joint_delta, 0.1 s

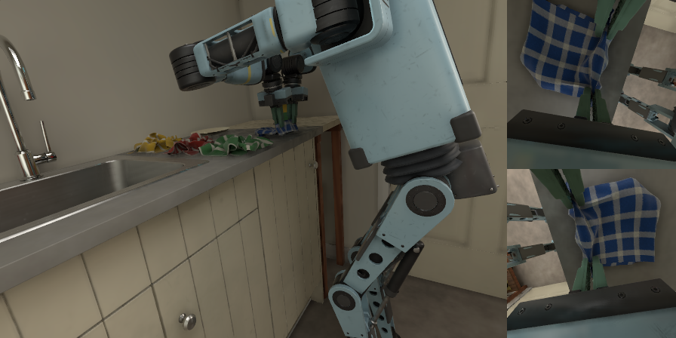R joints 121 46 -112 134 87 -64 -3, 336 -139 955, 0 18 -98, 100 0 0, 7. L joints 100 15 -88 117 79 -84 12, 333 -34 957, 0 -17 -98, -100 0 0, 6. Torso joints 463. Base. Camera -146 803 1064, 57 -77 -26, -82 -56 -12

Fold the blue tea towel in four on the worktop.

R486497494490485506497499 L491501492490489507490501 B500500500
